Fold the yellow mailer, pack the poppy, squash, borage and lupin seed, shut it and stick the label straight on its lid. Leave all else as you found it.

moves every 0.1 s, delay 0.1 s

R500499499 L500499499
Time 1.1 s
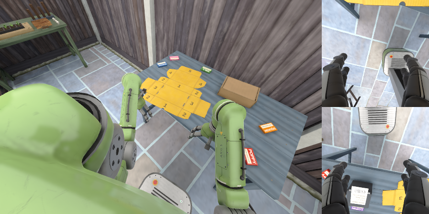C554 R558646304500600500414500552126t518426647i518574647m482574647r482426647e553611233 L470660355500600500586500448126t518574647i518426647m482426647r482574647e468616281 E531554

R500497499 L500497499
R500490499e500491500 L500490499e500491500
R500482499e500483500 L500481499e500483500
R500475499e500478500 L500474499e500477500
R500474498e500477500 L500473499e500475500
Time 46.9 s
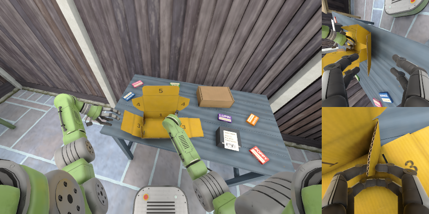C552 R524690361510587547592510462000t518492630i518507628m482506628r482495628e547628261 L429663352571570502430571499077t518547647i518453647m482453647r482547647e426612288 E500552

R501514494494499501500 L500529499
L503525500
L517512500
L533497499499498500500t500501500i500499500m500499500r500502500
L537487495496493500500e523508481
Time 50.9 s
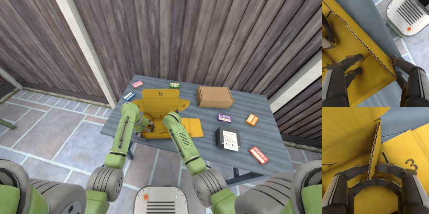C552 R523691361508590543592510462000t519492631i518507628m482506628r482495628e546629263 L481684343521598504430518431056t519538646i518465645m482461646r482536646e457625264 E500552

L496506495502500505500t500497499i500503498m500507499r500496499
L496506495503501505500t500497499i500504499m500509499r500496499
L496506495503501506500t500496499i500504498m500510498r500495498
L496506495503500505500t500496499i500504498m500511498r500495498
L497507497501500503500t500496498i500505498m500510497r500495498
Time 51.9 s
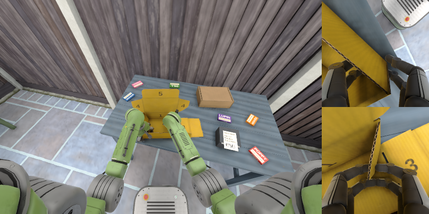C552 R523691361508590543592510462000t518492631i518507628m482505628r482495628e546629263 L478688340511599510427515433034t519528642i518478639m482467642r482523641e457627258 E500552

Lt500497498i500504498m500515495r500495498
Lt500494493i500506490m500519486r500492489
Lt500495490i500506490m500520486r500492489
Lt500496491i500504492r500492490
L498499501t500498495i500501498m500519490
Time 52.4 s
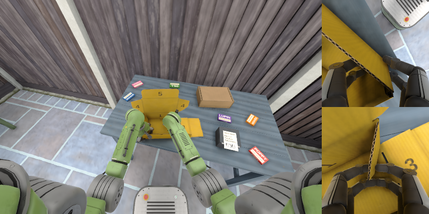C552 R523691361508590543592510462000t518492631i518507628m482505628r482495628e546629263 L478689340510599509427514433020t519522633i518486629m482469637r482521634e457627258 E500552

Lt500499499m500520491
Li500501500m500520490r500491495
Lt500498500m500521490r500490495
Lt500497500i500502499m500521490r500489495
Lt500497499i500503499m500521491r500488494
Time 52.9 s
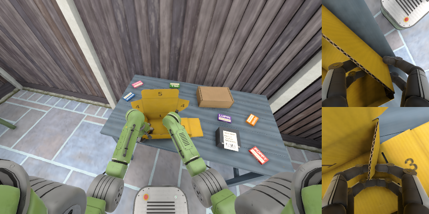C552 R523691361508590543592510462000t518492631i518507628m482505628r482495628e546629263 L478689339510599509427514434018t519522632i518487628m482471635r482521633e457627258 E500552

Lt500496499m500521491r500487494
Li500502499
hold
hold
hold
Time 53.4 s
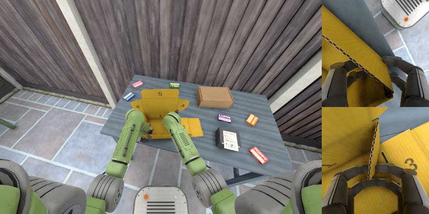C552 R523691361508590543592510462000t518492631i518507628m482505628r482495628e546629263 L478689339510599509427514434015t519521632i518490626m482472634r482520633e457627258 E500552

hold
R502512496t500511493i500485492m500487492r500513492
R502511497t500503498i500495498m500496498r500505498
R502510497t500499500i500500501m500501500r500500501
R502508497i500500501m500501500r500501500
R502507497t500499500i500501501r500500501
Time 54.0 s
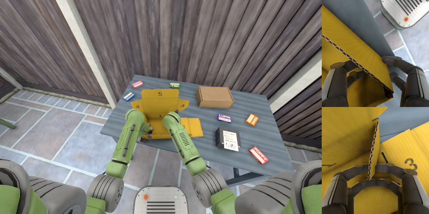C552 R523691360508590543592510462001t519490631i518507628m482505628r482494628e546629263 L478689339510599509427514433015t519521632i518490626m482473634r482520633e457627258 E500552

R502505497r500500501
R502503496t500496499i500504499m500505501r500496501 Lm500518492
R502502497t500497500i500504500m500507502r500495502 Lr500488493
R501500498t500493500i500510501m500514503r500490502
R501495497t500492500i500511502m500519504r500488502
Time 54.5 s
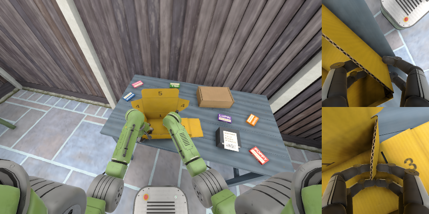C552 R523691359508591542592509462008t518487631i518511629m482508627r482490629e547628262 L478689339510599509427514433014t519520632i518490626m482474634r482520633e457627258 E500552

R502476491499498499500m500519503
R503456485498494499500t500507500i500497501m500502503r500503501 Lm500516493
R505450483496486498500t500509500i500495500m500497500r500504500 Lt499485491i500514492m500526485r500476483
R508458485493478496500i500495500m500495500r500505500 Lt499484491r500476484
R511469490490468494500t500504500i500495500m500494499r500505500 Li500514492m500525486
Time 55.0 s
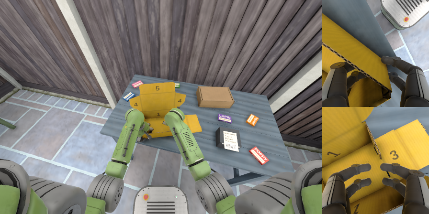C552 R525675354505592539597506475012t518488631i518516631m482520631r482485631e549624257 L478689339510599509427514433012t519518631i518490627m482479632r482518631e457627258 E500552

R514477494488461493500i500495500m500495500r500505500 Lt500488493m500518491r500480488
R515483496486456493500i500495500m500495500r500505500 Lt500490494i500514492m500513495r500485492
R515484496485454492500t500502500i500495500m500495500r500505500 Lt500492495i500512492m500510496r500488493
R514485496486453492500t500503500i500495500m500495500r500505500 Lr500488493
R511485496488453493500t500503500i500495500m500495500r500505500 Lt500491494i500513490r500487492
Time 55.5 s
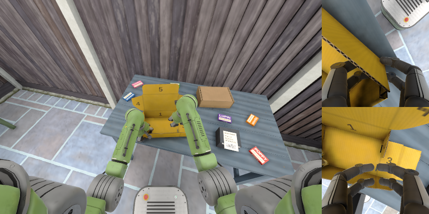C552 R531664350496598517589496546002t519491631i518509631m482514631r482491631e549617266 L478689339510599509427514433010t518516631i518490627m482484631r482515630e457627258 E500552

R506488497491453495500t500504500i500496500m500495500 Lt500490493i500515488m500513494r500485491
R499490497495453498500i500497500m500495500e498496515 Lt500488493i500517487m500515493r500483490
R491494499499452501500m500495500e498504510 Lt500489494i500516487m500513494r500484491e500501500
R485496500503452504500t500501498i500497498m500498499r500502499 Lt500492495i500513489m500509496r500488494
R481497501505452507500t500503498i500494497m500496498r500505498 Lt500492496i500514489m500509497
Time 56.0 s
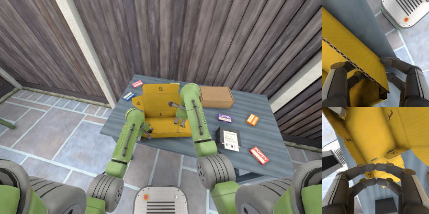C552 R531658349493600504523498597000t519494632i518507632m482508632r482495631e548615273 L478688339510599509427514433010t518516631i518490627m482484631r482514630e457626258 E500552

R479498501506452508500 Lr500489494
R476499503507453508500t500503498
R472499504509453508500m500497498
R464501507512454508500i500496498
R456502509515456507500t500502498i500496497
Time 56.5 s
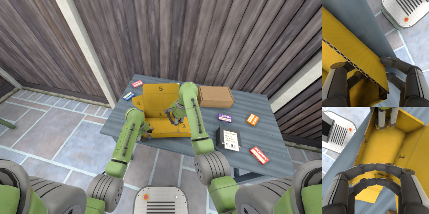C552 R518658351476597503444483581000t519494631i518506631m482508631r482496631e547619276 L478688339510599509427513433010t518516631i518490627m482484632r482514630e457626258 E500552

R448504512519458507500r500503498
R441506514522459508500
R437507516524460508500i500497498
R437507517525462508500
R443506515523465508500t500502499m500497498
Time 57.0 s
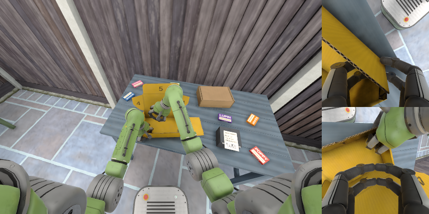C552 R489661358459590513410457512000t519494631i518506631m482508631r482496631e539625281 L478688339510599509427513433010t518516631i518490627m482484632r482514630e457626258 E500552

R452505513519470507500
R466503509514478505500i500497498r500502498
R478503506510486504500t500501498
R489507502m500498498
R497510500502498501500
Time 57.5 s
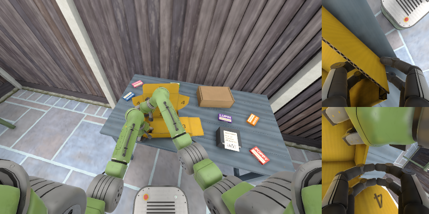C552 R469663364445582515420452464000t519493630i518506631m482508631r482495630e535626285 L478688339510599509427513433010t518516631i518490627m482484632r482514630e457626257 E500552

R501513499i500498498 Lm500508497r500490495
R502514499
R502514499
R503512499i500498499
R504515499t500504498i500490494m500490494r500509494 Lt500491495i500515487m500510495r500489494
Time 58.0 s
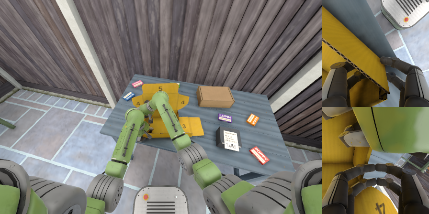C552 R468669364444582515420452463000t518495628i518507630m482509630r482496630e535627285 L478688339510599509427513432010t518516631i518490627m482484632r482514630e457626258 E500552

R505518499t500508495i500483488m500483488r500517487 Lt500492495i500513488
R504518498t500509494i500479485m500480485r500519485 Lt500493496i500511491m500508496r500492496
Rm500482486 Lt500496498i500507495m500505497r500495498
R503518498t500507495i500479487r500517486 Lt500499499i500503498m500502499r500498499
R504521498t500506495i500480488m500483486 Lt500501500i500499500m500499500r500501500
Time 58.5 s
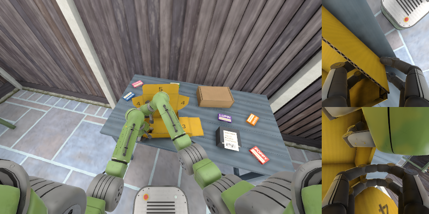C552 R469670365445582515420453463000t518498626i518509627m482507629r482497629e535628286 L478689340510599509427513432010t518516631i518490627m482484632r482514631e457627259 E500552

R504523498t500505495m500483487r500516486
R504524497i500480490m500484487
R503524497t500504496i500481490r500515487 Lt500501500r500501500
Rt500504497m500485487 Lt500504500i500497500m500496500r500504500
Rt500503497i500482491r500514487 Lt500505500i500493501m500495499r500506500
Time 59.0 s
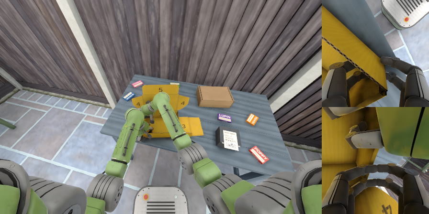C552 R470671366445582516420453463000t518498624i518510625m482507628r482497628e535628287 L478688340510599510427514433013t518517631i518488627m482482633r482516631e457627259 E500552

Rm500486488 Lt500503500i500490503m500496499r500505500
Rt500502498r500513488 Li500493503m500499499
Ri500483493m500487489r500513489 Lm500500499
Rr500512489 Lm500501499
Ri500484494m500488490
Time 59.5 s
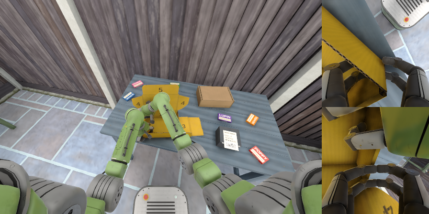C552 R470671366445582515420453463000t518497622i518509623m482508626r482496625e535628287 L478688340510599509427514433026t518521631i518479630m482479631r482521631e457626259 E500552

R501520496t500502500r500511490
hold
hold
hold
hold
L499501502
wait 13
R503499496499501500500
R507479495499503498500t500497502i500491498m500494495r500506495
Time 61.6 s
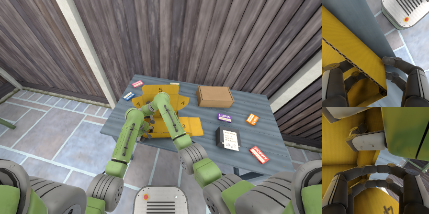C552 R471671365445583515419453464000t518496624i518507624m482507625r482496625e536628286 L478688340510599509427514433026t518521631i518479630m482479631r482521631e457626259 E500552

R517467493499505497500t500485505i500510504m500511502r500487503
R530466488498508495500t500474504i500529505m500528505r500470505 L500498499
R544478480496510492500t500471506i500533506m500531506r500467506
R553487476495512489500t500481503i500523503m500522503
R558494475495512488500t500493502i500510501m500508501r500490501
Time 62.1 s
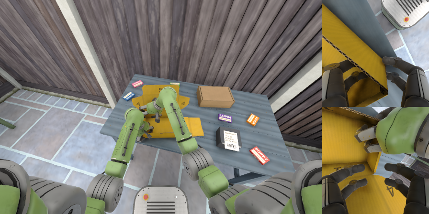C552 R488659358458589518410461478053t518465631i518534631m482535631r482466631e541627278 L478688339510599509427514433026t518521631i518479630m482479631r482521631e457626258 E500552

R560496475495512488500t500499501i500501500r500498500 L501498500t500503500i500497501m500497500r500503500
R559498475496510488500t500501501m500498500r500502500 L501484500499499502500t500506500i500494501m500494500r500506500
R559499474497509489500t500502500i500498500m500497500 L502468499497498504500i500494500m500494500r500506500
R559502472499506489500t500502499i500498500r500502500 L503460499497499504500
R559505470500503489500t500502499i500498500m500498500r500502500 L503460500498502503500t500500499i500499500m500499500r500501500
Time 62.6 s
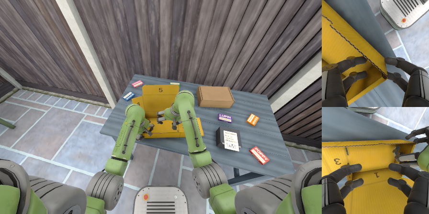C552 R519659345478596519402478496053t518466631i518535631m482534631r482465631e549628264 L478677339506600507428509431037t518527631i518473631m482473631r482527631e458622260 E500552

R558507469501501490500i500498500m500498500 L505467504498507502500t500505500i500495500m500495500r500505500
R557508470502501490500t500502500r500502500 L508474508498513502500t500509505i500490507m500490507r500510507
R555510471502501490500 L513484513498519503500t500513511i500484514m500484514r500515514
R551515473500501491500i500499500 L516490516498524503500t500514514i500486514m500486514r500514514
R543524478497500492500m500499500 L518495518498527503500t500510511i500491509m500491509r500509509
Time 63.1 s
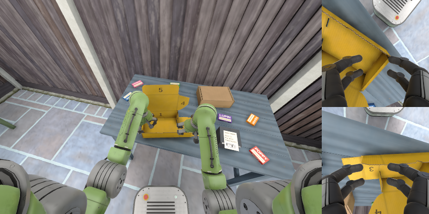C552 R547664331493597522400494497049t518468631i518533631m482533631r482467631e553632246 L483665345503600502412504452066t518540641i518458643m482458643r482542643e461616270 E500552

R534533484495500494500t500501500i500498500r500501500 L518497518499527502500
R523539491493500496500 L518504518499525502500
R513540496492500497500 L517512518500522501500
R506532499493500498500 L514523516500516501500
R503522499496501499500 L510531513501511500500
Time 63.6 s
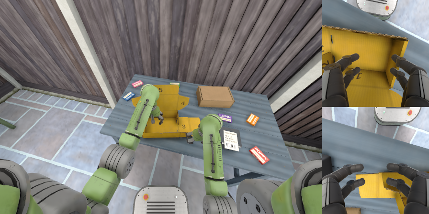C552 R558682326499599510400500496046t518469631i518531631m482532631r482468631e553636245 L492670354500600499400500491074t518545647i518454646m482454647r482546647e467616282 E500552

R501511498498501500500 L506536508501506500500
L503535504
L501528501
L500520500
R500499500 L499515499
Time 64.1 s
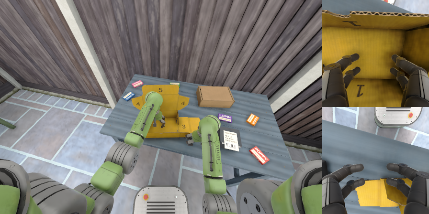C552 R558685326500600508400500497046t518469631i518531631m482532631r482468631e553636245 L494685357499600500400499497074t518545647i518455647m482455647r482545647e469621284 E500552

L499514497
L500514496
L499515495
L499516495
Li500499501
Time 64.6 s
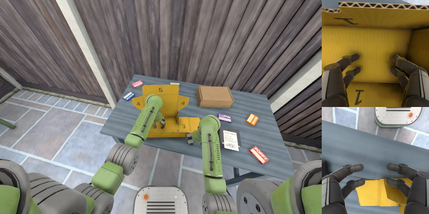C552 R559685327500600509400500497046t518469631i518531631m482532631r482468631e553636247 L494688358500600502400500497074t518546647i518455646m482456646r482547646e468622285 E500552

Lm500498501
hold
Li500498502r500498501
Lt501499500m500497501
Li500497502
R500499501 Lr500497501
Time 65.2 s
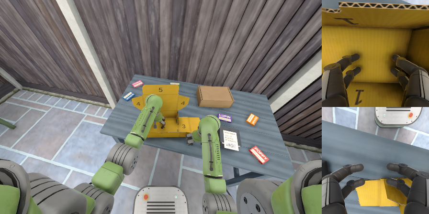C552 R559685327500600509400500497046t518469631i518531631m482532631r482468631e553636247 L494688358501600501400501497074t519546647i518455646m482456647r482547646e468622285 E500552

hold
Lm500496500
hold
Li500497501
R499500509 Li500496502
R498500524 Lr500497502
R497500536500501500500 Lt499500500
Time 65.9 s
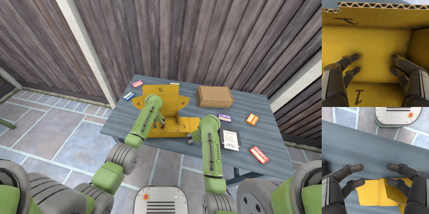C552 R558684329500600509400500497046t518469631i518531631m482532631r482468631e554636251 L494688358501600501400501497074t519545647i518455646m482453647r482546646e468622285 E500552

R496500540 Lm500499500r500496502
R491500538500501500500 Lm500502500
R482500535m500499500 Li500495501r500496501
R470500528
R459501520
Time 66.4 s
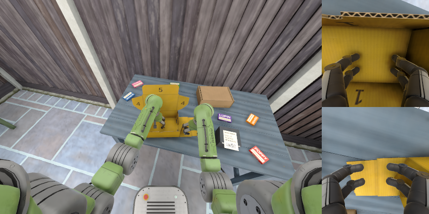C552 R553684347500600508400500498046t518469631i518531631m482531631r482468631e553634268 L494688358500600501400500497073t518545647i518456646m482453647r482546647e468622285 E500552

R452501510 Li500494502m500501500
R450501499i500501499 Lr500495501
R458500492
R473500489i500501499
R488501491
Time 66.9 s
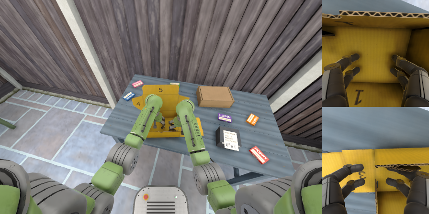C552 R531684349500600509400500498046t518469631i518531630m482531631r482468631e548633269 L494688358501600501400501497074t518545647i518455646m482454647r482546646e469622285 E500552

R496501496i500501500
R502489501i500502500 Li500494501
R509468505500499501500
R519457509501497502500
R530463513502494504500
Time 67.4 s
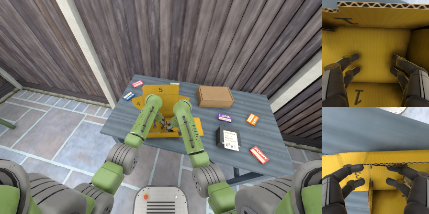C552 R531676348499600509400499498047t518469631i518532630m482531631r482468631e549629270 L494688358501600501400501497074t518545647i518454646m482454647r482545646e469622285 E500552

R542479515501492505500
R553494517501490506500i500499501
R557509516500491507500e520504516 Le500504498
R555522513497493506500 Li500494502r500496502
R549530509494495503500 Lm500501500
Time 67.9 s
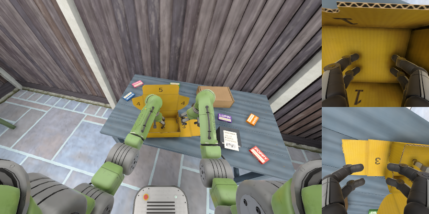C552 R555670355486599509402488483047t518469631i518532631m482531631r482468631e557628277 L494687358500600501400501497075t518545647i518454646m482454647r482545646e468621285 E500552

R540533506493497501500
R529530503493499500500
R519523501494500499500
R511514501
Li500493501
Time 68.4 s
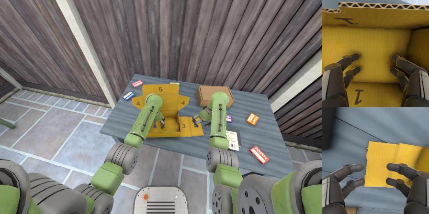C552 R571684357484599497403483481046t518469631i518531631m482531631r482468631e563628285 L494687358500600501400500497074t518545647i518455647m482455647r482546647e468621285 E500552

hold
hold
Li500493501r500496501
R499507501
R499518501
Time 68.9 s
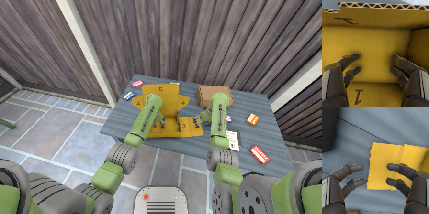C552 R572684357484599498403484481046t518469631i518531631m482531631r482468631e563628284 L494687358500600501400500497074t518545647i518455647m482455647r482546647e468621285 E500552

R499521501 Li500493501
R498514501
R495505501500499500500
R492502500
R492502500
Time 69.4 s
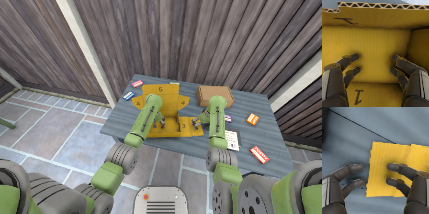C552 R570691357484599497403484480046t518469631i518531631m482531631r482469631e562630284 L494687358500600501400500497074t518545647i518455646m482455647r482546647e468621285 E500552

R493502500
R495500500503500502500 Lr500496500
R498499499510500506500r500501500
R499497498515499510500 Li500492501m500499500
R500496498517499511500r500504499 Lr500496501
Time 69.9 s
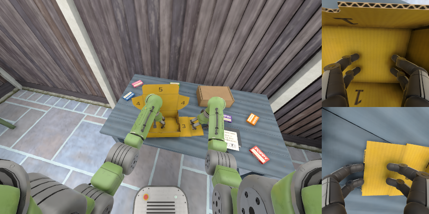C552 R568690357480598506404482479046t518469630i518531631m482531631r482466631e562633277 L494687358501600501400501497074t518545647i518455646m482455646r482546646e468621285 E500552

R500496499517499511500 Lt501500500
R500497499517499511500r500505499
R499498500513503509500r500505499 Lt501501500
R497499502507510505500t500499501r500506499
R496501503502516502500 Li500492502r500496502
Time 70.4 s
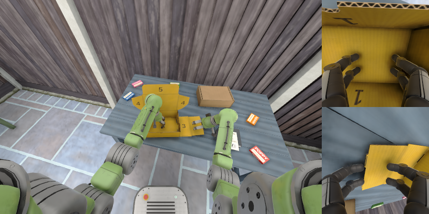C552 R568687357465588532407472475046t518469630i518531631m482531631r482467631e561637266 L494687358501600501400501497074t519545647i518455646m482455646r482546646e468621285 E500552

R495501504500518500500
R495502504500518500500t500499500
R495502504500518500500r500504499
R495501504498516501500
R496498504494512503500r500504498 Lt499500500
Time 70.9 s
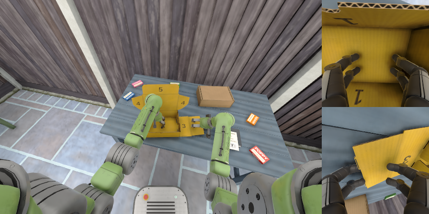C552 R567687359476588542404472504047t518468631i518531631m482531631r482468631e558639261 L494687358500600501400501497075t519546647i518455647m482454647r482546647e468621285 E500552

R496496504491509505500 Li500491501
R497495504490508506500
R496496503489505506500t500501500
R495495502489499505500
R494495501490495505500t500503499r500503500
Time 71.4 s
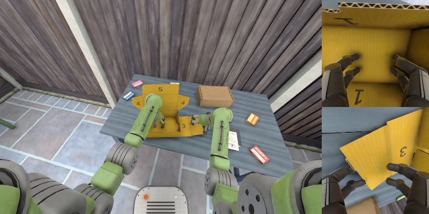C552 R566685360474591531408466522049t518466631i518531631m482531631r482469629e560635269 L494687358500600501400500497075t518546647i518455647m482454647r482546647e468621285 E500552

R493495501490493506500r500503501 Lr500495501
R491494500490491506500t500504498 Li500490501
R488493499491486505500r500503503
R488492498492482504500
R490490498493481504500t500500501r500502501
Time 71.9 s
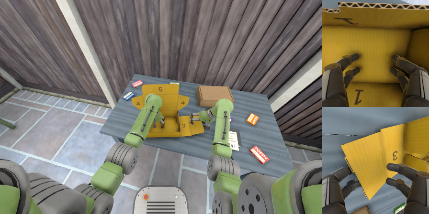C552 R562682359462592511409461511046t518469630i518531631m482531631r482470630e564629280 L494687358500600501400500497075t518546647i518454647m482454647r482545647e468621285 E500552

R489484498495485505500r500501501
R485475499498493507500
R483471500499498507500r500501500
R481475500499500506500r500501500
R481479500499500505500r500500499e497495501 Lr500497501e500504498
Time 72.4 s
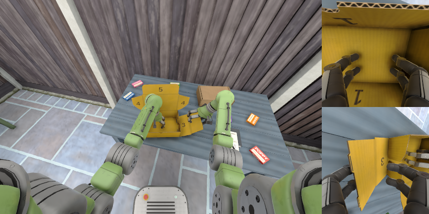C552 R555671358452588499412452498046t518469631i518531631m482531631r482470632e564622285 L494687358500600501400500497075t518546647i518454646m482454647r482545647e468621285 E500552

R481480501500500505500
R480480501500500505500t500499500i500501500m500501500r500499499
R477481500499500505500
R475481500499499504500t500498501i500502501m500502501r500498501
R474481501500499504500t500498501
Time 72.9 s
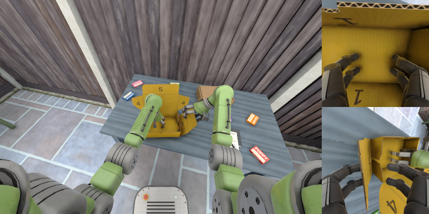C552 R544660357445584499416445499048t518468631i518532631m482532631r482468631e561619284 L494687358500600501400500497075t518546647i518454646m482454647r482545646e468621285 E500552

R469483501500500503500t500497503i500503504m500504504r500496504
R460485500t500497502r500496504
R454491500t500494506i500504506m500504506r500495507
R453502500t500494505r500498504
R475503500500500502500t500497503i500504505m500503505r500498504
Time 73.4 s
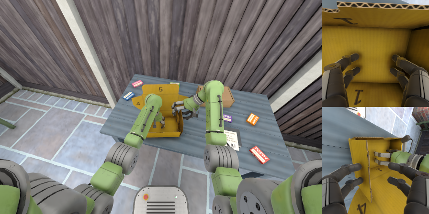C552 R525653357443582499418443498059t518462637i518537637m482537637r482461638e555618283 L494687358500600501400501497075t518546647i518454647m482454647r482545646e468621285 E500552

R511494501500500505500t500499503i500503504m500503504r500499504
R541487502500500508500i500503504m500503504r500499505
R555489502499500510500t500499506i500503505m500503505r500498507 Lr500498501
R557494499503503510500t500500504i500503505m500503505r500498506
R556497494509508508500t500494505i500505504m500505504r500496503
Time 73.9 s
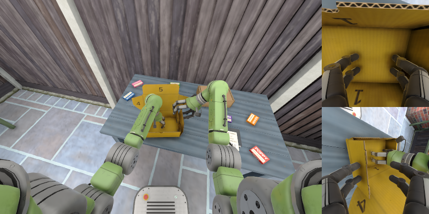C552 R537649357434575499425434498068t518458643i518542644m482542644r482456645e563615283 L494687358501600501400501497075t518546647i518454646m482454647r482545646e468621285 E500552

R553501492510510505500 Lr500498502
R552502495507507503500t500496502 Li500491501
R547503499503503501500
R538503501
R523503501
